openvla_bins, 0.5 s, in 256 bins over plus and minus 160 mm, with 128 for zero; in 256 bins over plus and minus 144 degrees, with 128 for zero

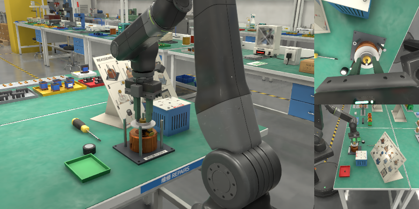R -45 39 968, -1 95 33, 84 19 -51, 32. Base. Camera 469, 1 -95 -32

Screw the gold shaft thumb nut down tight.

128 128 128 129 78 111 75 128 128 128
